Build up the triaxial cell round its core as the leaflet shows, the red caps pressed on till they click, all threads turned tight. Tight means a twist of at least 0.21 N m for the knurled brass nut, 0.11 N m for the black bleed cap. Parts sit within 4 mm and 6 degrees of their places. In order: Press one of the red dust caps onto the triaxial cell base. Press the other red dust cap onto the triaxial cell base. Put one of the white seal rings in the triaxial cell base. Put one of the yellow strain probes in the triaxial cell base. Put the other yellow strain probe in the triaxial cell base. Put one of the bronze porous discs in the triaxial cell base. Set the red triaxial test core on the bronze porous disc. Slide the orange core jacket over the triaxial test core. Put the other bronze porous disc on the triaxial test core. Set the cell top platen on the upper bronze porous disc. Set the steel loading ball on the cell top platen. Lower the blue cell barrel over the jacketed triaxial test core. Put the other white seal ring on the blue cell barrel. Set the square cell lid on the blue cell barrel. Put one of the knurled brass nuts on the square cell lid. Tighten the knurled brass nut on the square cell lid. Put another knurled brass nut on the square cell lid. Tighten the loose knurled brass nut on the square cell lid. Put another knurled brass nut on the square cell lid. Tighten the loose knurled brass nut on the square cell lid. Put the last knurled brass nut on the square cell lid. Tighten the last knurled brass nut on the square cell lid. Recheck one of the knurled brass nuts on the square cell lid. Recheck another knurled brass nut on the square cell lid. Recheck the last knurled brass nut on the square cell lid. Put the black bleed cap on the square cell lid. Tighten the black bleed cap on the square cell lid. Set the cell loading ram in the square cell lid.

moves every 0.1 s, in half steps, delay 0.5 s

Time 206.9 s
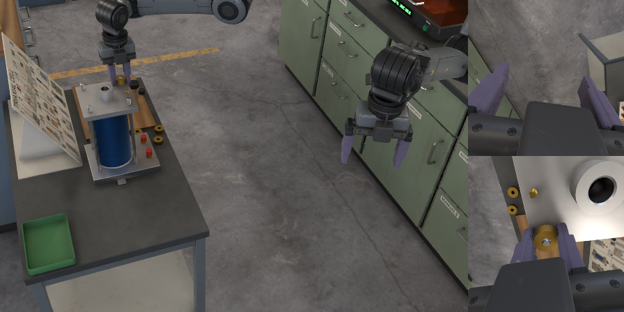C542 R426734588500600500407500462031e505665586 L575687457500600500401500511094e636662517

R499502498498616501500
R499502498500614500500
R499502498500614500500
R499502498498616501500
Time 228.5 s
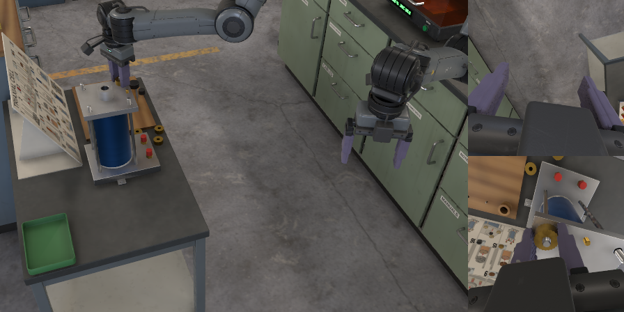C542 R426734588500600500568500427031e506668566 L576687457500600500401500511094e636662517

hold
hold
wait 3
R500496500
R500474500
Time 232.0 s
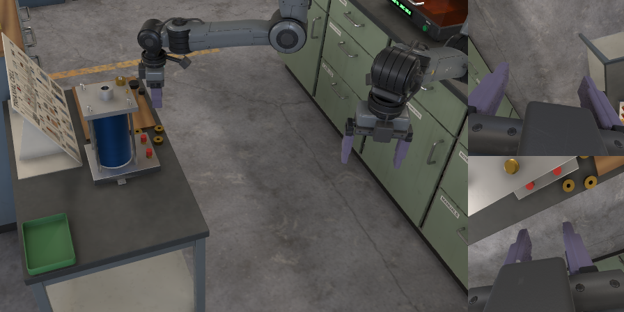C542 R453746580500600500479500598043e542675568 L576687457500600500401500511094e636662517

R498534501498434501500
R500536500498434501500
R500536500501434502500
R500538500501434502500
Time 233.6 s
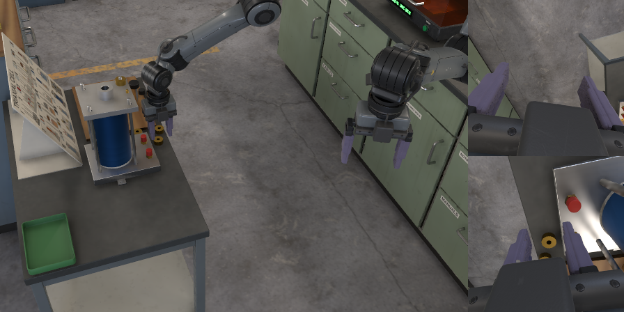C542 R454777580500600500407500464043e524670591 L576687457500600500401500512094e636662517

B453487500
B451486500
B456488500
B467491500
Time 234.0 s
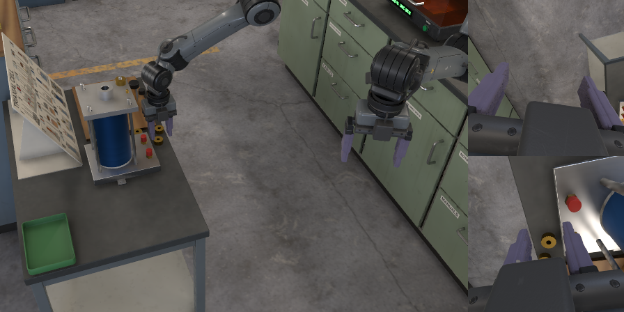C542 R453777583500600500407500464043e523670596 L575687461500600500401500511094e635662522

B482495500
hold
hold
hold
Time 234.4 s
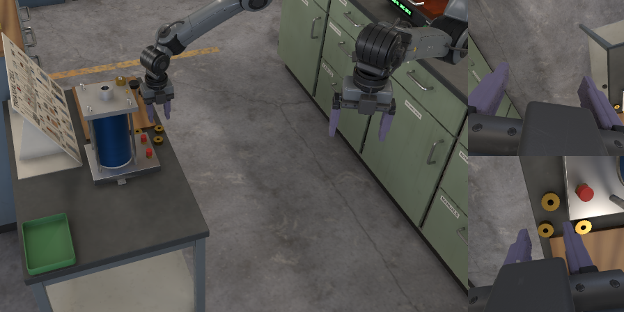C542 R449777606500600500407500464043e520670617 L571687483500600500401500512094e632662543

hold
hold
hold
R500502500
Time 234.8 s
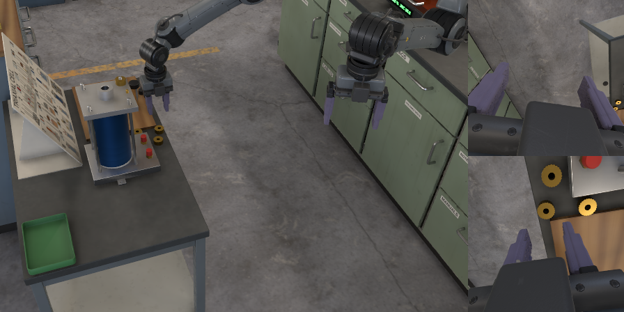C542 R449777610500600500407500464043e519670622 L571687487500600500401500511094e631662548

R500510500e500510500 L500510500e500510500
R500526500e500528500 L500526500e500528500
R502538499e502540499 L500540500e500540500
R500538500e503542501 L500540500e500540500
R500530500e501532502 L500530500e500532500
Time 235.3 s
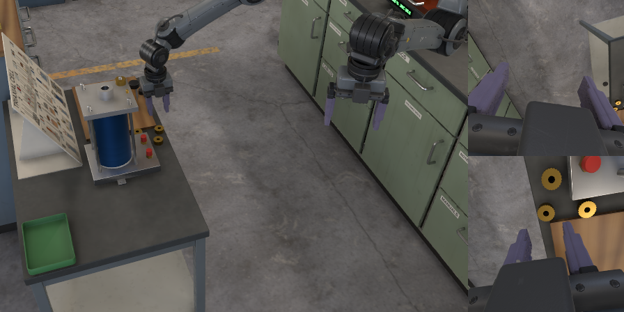C542 R449777610500600500407500464043e519670621 L571687487500600500401500512094e631662547

R500516500e500516500 Le500516500
R500504500 L500502500
hold
hold
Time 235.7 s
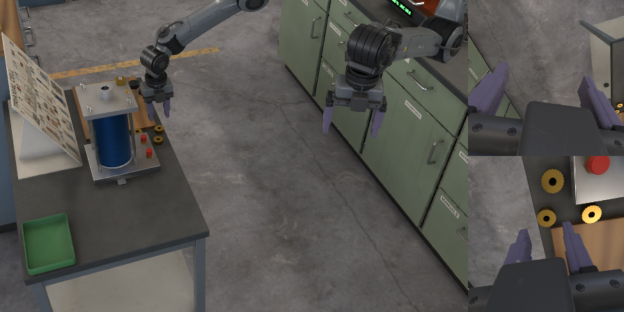C542 R449784610500600500407500464043e519677621 L571695488500600500401500512094e631670548

hold
R498516501
R498534501500502500500
R500538500
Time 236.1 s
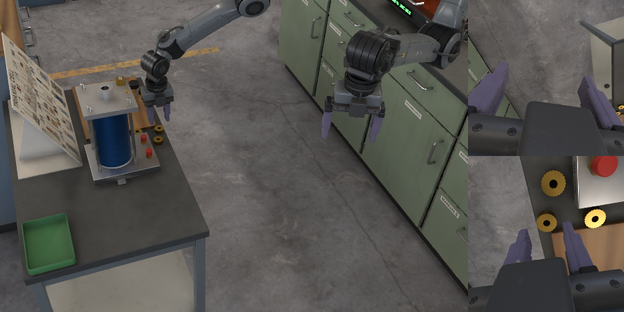C542 R449786610500600500407500464043e519679622 L571696488500600500401500512094e631672548

R500534500500502500478
R500530500
R499524498
R500514500
hold
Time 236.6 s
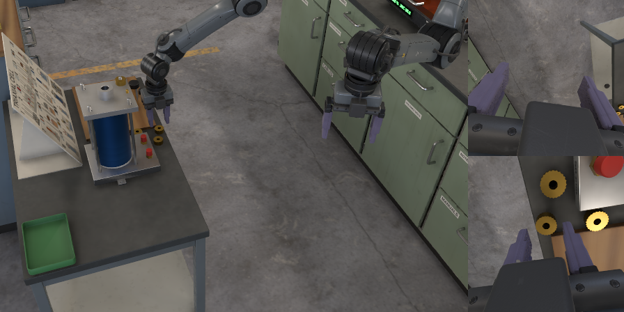C542 R449791610500600500406500465043e515679620 L571696488500600500401500512094e631672548

hold
hold
hold
R499478503
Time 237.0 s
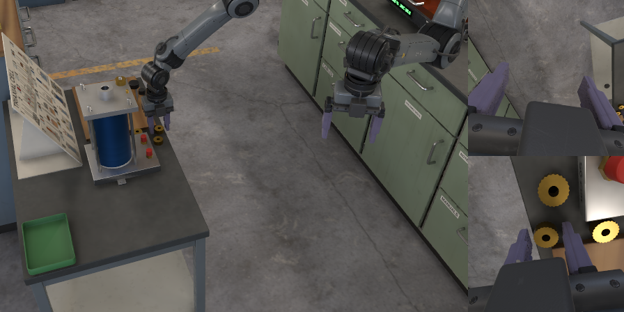C542 R449797610500600500406500465031e510678617 L571696488500600500401500512094e631672548

R494450502
R481426502
R463410501e522502510
R451404502e506502499
R448406501e490500491
R446406501500498500500e478498485
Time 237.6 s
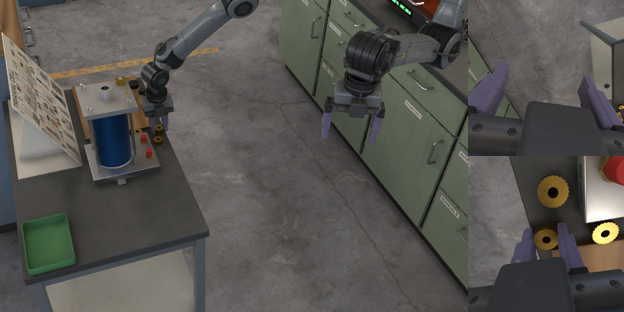C542 R448793610500600500406500465031e514678620 L571696488500600500401500512094e631672548

R446406501e473498477
R447408499500500500500
R445408493
R445410482
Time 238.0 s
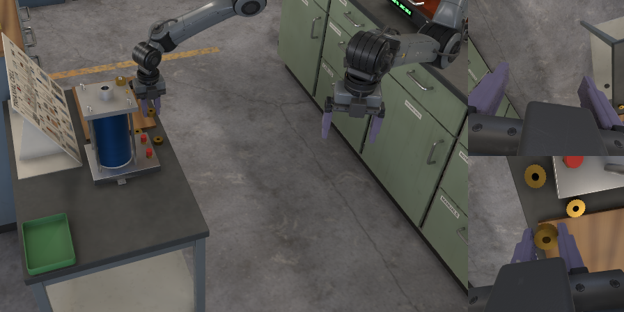C542 R440774610500600500406500465031e516679621 L571696488500600500401500512094e631672548

R445414469
R450418454
R451424442
R455434430
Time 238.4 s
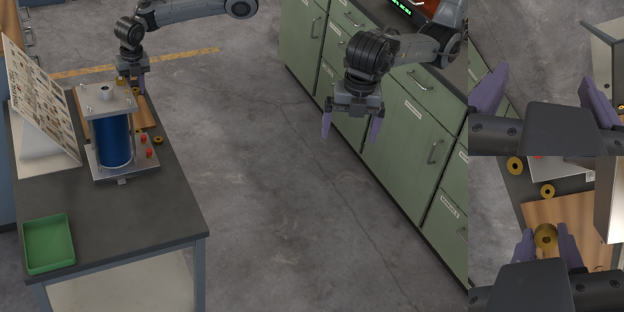C542 R430756610499600500406499465031e511679616 L571696488500600500401500512094e631672548

R462442421
R470454410
R478466403
R489478398
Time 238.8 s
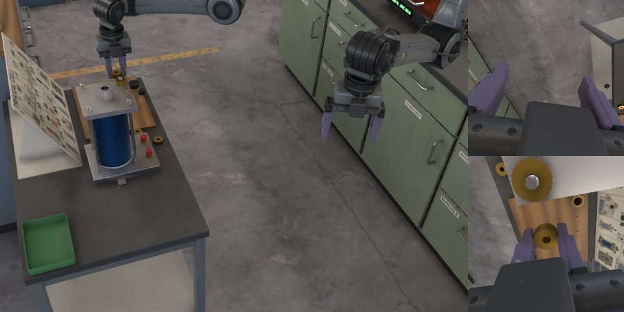C542 R419737603499600500407499465031e500676603 L571696488500600500401500512094e631672548

R497488397
R501496402
R502500412499500498500
R501500432
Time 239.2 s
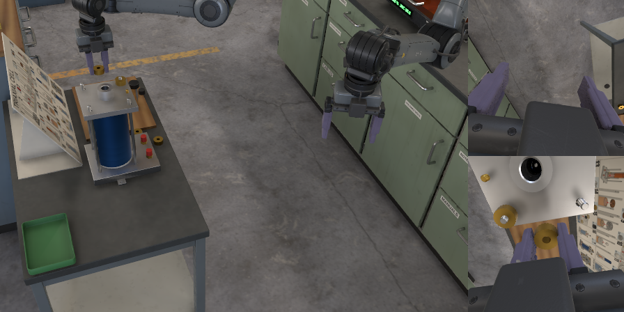C542 R410724586499600500406499465031e492672591 L571696488500600500401500512094e631672548

R500498454
R501500478
R501500493
hold
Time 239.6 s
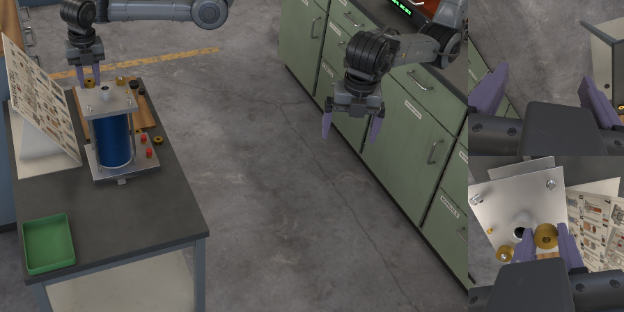C542 R409721561500600500406500465031e489669583 L571696488500600500401500512094e631672548

hold
R500516500
R500534500
R501534502
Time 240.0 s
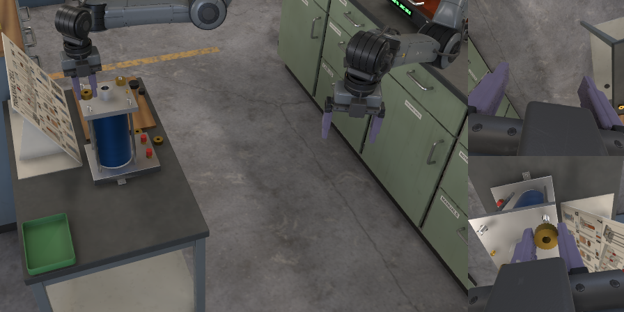C542 R410721553500600500406500465031e489668581 L571696488500600500401500512094e631672548

R498524501
R497520499
R498518501
R500520500
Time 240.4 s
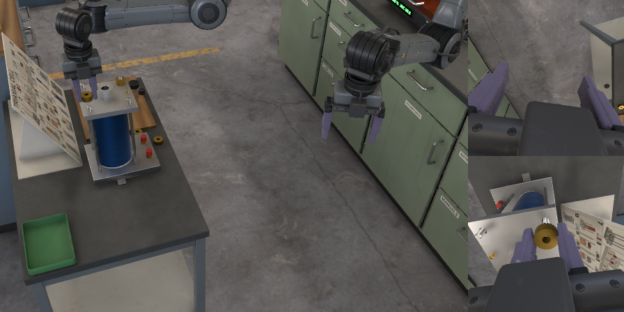C542 R410724553500600500406500465031e488668582 L571696488500600500401500512094e631672548

R500516500
R500510500
hold
hold
